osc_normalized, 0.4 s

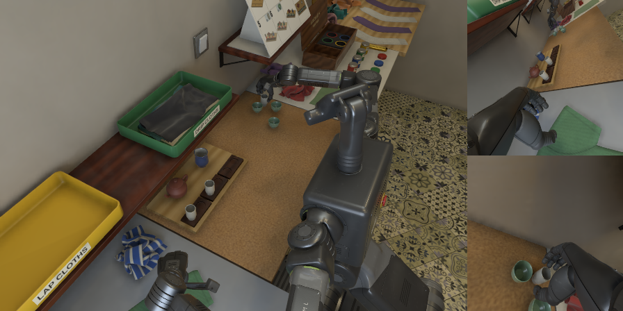R 546 -530 81, 12 -9 -99, 91 -40 15, 47, tips 15 16 124, 21 78 125, 4 78 125, -13 79 121, -28 80 109. L 349 392 125, 6 -8 -99, -56 82 -10, 46, tips 15 -16 124, 21 -77 125, 4 -78 125, -13 -78 122, -28 -80 109. Base. Camera 13 690 1047, 35 -60 -72, -87 -49 0

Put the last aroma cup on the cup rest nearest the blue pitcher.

[0.055, -0.135, -0.012, 0.000, -0.010, -0.032, 0.02, 0.000, 0.000, 0.000, 0.000, 0.000, 0.000, 0.000, 0.000, 0.000, 0.000, 0.000, 0.000, 0.000, 0.000, 0.000, 0.000, 0.000, 0.000, 0.000, 0.000, 0.000, 0.03, 0.000, 0.000, 0.000, 0.000, 0.000, 0.000, 0.000, 0.000, 0.000, 0.000, 0.000, 0.000, 0.000, 0.000, 0.000, 0.000, 0.000, 0.000]
